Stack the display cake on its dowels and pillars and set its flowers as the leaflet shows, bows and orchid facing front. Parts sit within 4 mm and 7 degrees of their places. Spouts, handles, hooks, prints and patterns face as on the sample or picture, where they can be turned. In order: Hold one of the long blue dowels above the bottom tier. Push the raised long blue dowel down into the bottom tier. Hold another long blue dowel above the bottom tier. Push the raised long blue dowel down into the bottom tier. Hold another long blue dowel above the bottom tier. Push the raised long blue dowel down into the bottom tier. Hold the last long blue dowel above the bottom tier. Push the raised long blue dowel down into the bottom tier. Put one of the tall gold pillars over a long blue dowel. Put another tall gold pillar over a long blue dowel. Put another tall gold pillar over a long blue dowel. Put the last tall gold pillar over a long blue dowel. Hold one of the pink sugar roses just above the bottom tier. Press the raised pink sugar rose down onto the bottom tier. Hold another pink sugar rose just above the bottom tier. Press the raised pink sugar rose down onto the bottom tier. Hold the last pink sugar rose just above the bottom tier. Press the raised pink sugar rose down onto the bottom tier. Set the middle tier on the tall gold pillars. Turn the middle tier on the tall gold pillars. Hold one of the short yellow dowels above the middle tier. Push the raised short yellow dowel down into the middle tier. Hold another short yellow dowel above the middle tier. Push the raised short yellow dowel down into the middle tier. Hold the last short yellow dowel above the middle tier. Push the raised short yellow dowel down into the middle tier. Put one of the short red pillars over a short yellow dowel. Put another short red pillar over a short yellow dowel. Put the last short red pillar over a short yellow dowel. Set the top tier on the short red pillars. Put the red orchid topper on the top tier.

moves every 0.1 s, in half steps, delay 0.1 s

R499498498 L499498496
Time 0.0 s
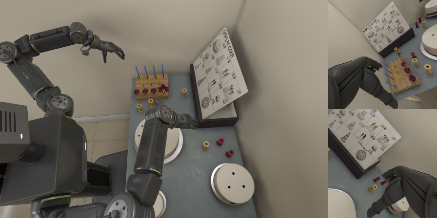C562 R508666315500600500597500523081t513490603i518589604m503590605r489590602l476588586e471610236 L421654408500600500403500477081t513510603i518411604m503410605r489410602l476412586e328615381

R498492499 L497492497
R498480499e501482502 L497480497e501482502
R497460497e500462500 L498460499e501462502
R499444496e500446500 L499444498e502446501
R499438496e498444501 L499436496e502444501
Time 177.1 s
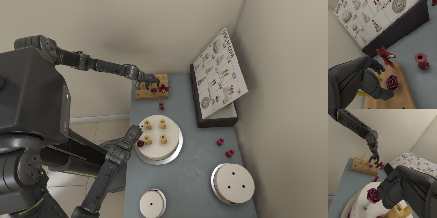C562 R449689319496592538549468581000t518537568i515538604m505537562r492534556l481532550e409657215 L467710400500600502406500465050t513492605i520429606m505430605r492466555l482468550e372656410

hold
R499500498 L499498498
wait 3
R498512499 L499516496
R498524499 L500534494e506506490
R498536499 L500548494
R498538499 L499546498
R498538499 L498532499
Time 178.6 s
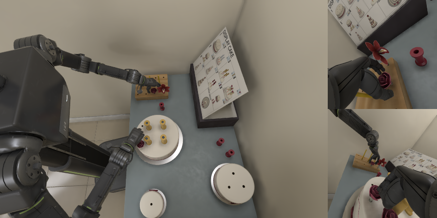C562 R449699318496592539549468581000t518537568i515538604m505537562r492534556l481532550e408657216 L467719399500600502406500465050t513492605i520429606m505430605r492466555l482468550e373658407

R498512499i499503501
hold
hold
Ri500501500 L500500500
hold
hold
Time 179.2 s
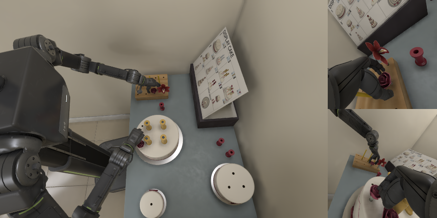C562 R449699318497592539549467581000t518537568i514541605m505537562r492534556l481532550e408657216 L467719399500600502406500465050t513492605i520429606m505430605r492466555l482468550e373658407

Ri500499499 L502502501
Ri500499500
hold
hold
R498492501 Lt500497500i500502500m500503500
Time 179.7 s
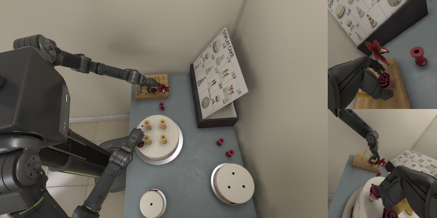C562 R449699318497592539549467581000t518537568i514541605m505537562r492534556l481532550e408657216 L467719399500600502406500465050t513492605i520429606m505430605r492466555l482468550e374658407

R500470500 Lt500495500i500504500m500505500
R508444498501504498500 Li500504500m500505500
R519424495506508490500 Lt500496500i500505500m500505500
R544428487510516483500 Lt500496500i500505500m500505500
R573440479514524475500 Lt500496500i500506500m500505500
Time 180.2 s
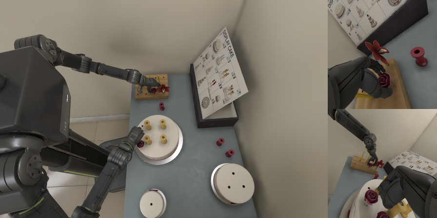C562 R451692318499592539550467580000t518537568i514541605m505537562r492534556l481532550e408657215 L467719399500600502406500465040t513488605i520434606m505435605r492466555l482468550e374658407

R592460474515528471500 L498498499t500496500i500506500m500505500
R596470471516530468500 Lt500501500i500506500m500502500
R585476461515526471500 Lt500499500i500502500
R568478454514524475500 Lt500493499i499502499m500502499l500499499
R544490456509518481500 Lt500490499i499502499m500503499r500500497l500500498
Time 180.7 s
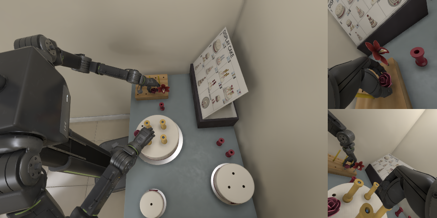C562 R467683314521586546555450567000t518537568i514541605m505537562r492534556l481532550e405657216 L467719399500600502406500465034t513487605i520440606m505440605r492466555l482468550e374658407

R522502469507512488500 Lt500492499
R506506484504506493500 Li500504499l500500498
R500506494 Lr499500498
Ll500499498
hold
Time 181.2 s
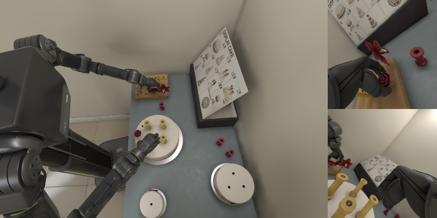C562 R476681307535580549555440558000t518537568i514541605m505537562r492534556l481532550e401657215 L467719399500600502406500465032t513485605i520440605m505440605r492466552l482467547e373658407

R498498499
Lt501493499m500504499r500499499
hold
hold
L496498499
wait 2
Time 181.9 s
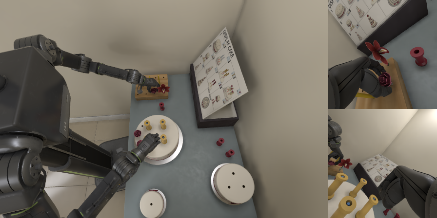C562 R476682307535580549555440558000t518537568i514541605m505537562r492534556l481532550e401657215 L467719399500600502406500465032t513485605i521440605m505440605r491465550l482466546e373658407

hold
Lm500503499l501501500
hold
hold
Ll501501500
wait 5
L498478499
L498458499
L498436499500502500500
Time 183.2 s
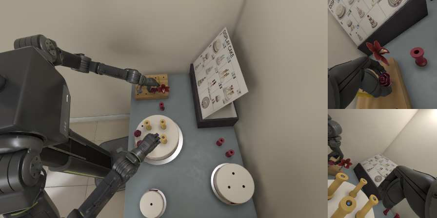C562 R476682307535580549555440558000t518537568i514541605m505537562r492534556l481532550e401657215 L467717399500600502406500465032t513485605i521440605m505440605r491465550l483468546e373658407

L499426498500508500500
L500410500500522500500
L499402496500532500500
L497418482500538500500
L495448462498538501500
